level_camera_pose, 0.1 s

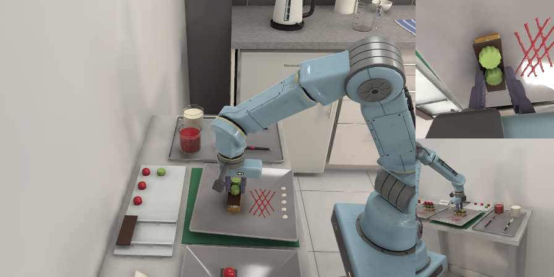R 47 674 724, 0 100 1, 99 0 -14, 27. Camera 728, -1 58 82, 100 2 0
R512668431500600501599500486027

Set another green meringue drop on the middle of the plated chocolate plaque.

R512668431500600501599500486032
